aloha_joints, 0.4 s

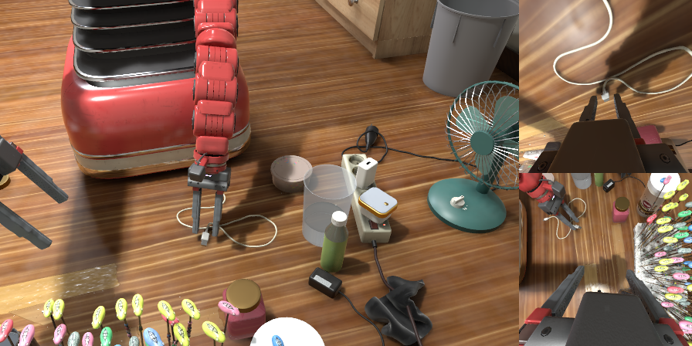R joints 66 27 -32 -8 22 -18 -94, 591 -187 246, 6 43 -90, 98 -19 -2, 80. L joints -12 1 0 17 8 -17 165, 478 49 29, 32 -20 -93, 40 92 -6, 31. Torso joints 184. Camera 1100 -4 713, -73 20 -65, 26 96 0
[-0.209, 0.016, -0.007, 0.302, 0.145, -0.297, 2.880, 0.39, 1.153, 0.473, -0.556, -0.140, 0.385, -0.311, -1.647, 1.00, 0.184]

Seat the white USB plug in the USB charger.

[-0.150, 0.024, -0.034, 0.277, 0.113, -0.273, 2.822, 0.00, 1.153, 0.472, -0.556, -0.140, 0.384, -0.311, -1.648, 1.00, 0.185]
